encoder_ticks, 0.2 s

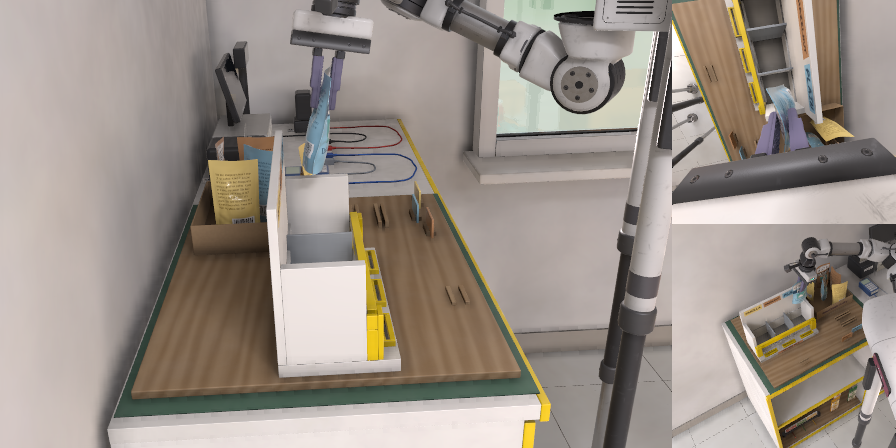R joints 13 111 -71 100 -71 92 -22, 597 353 291, 9 21 -97, 89 42 17, 13. Torso joints 627. Base. Camera 231 1289 527, 32 -86 -40, -94 -34 -3
2194,3314,1244,3186,1244,3095,1792,13,627,0,0,2048

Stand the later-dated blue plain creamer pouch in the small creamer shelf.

2171,3298,1206,3199,1204,3055,1807,11,627,0,0,2048
